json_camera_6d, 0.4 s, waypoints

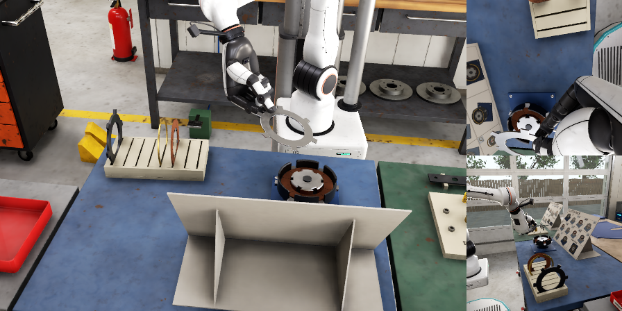R 83 -109 1191, 63 66 -42, -19 65 74, 0, tips 22 59 176, 24 75 178, 9 64 89, -14 61 80, -31 60 72. Base. Camera 850, 1 -79 -61
{"arm": {"position": [0.083, -0.109, 1.191], "rotation": [-0.754, 0.384, -0.532, -0.188, 0.650, 0.736], "gripper": 0.000, "thumb": [0.022, 0.059, 0.176], "index": [0.024, 0.075, 0.178], "middle": [0.009, 0.064, 0.089], "ring": [-0.014, 0.061, 0.080], "little": [-0.031, 0.060, 0.072]}, "base": [0.000, 0.000, 0.000]}

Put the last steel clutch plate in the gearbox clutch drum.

{"arm": {"position": [0.136, -0.041, 1.207], "rotation": [-0.792, 0.396, -0.464, -0.069, 0.698, 0.713], "gripper": 0.000, "thumb": [0.027, 0.088, 0.164], "index": [0.029, 0.044, 0.163], "middle": [0.009, 0.064, 0.089], "ring": [-0.015, 0.061, 0.079], "little": [-0.031, 0.059, 0.073]}, "base": [0.000, 0.000, 0.000]}
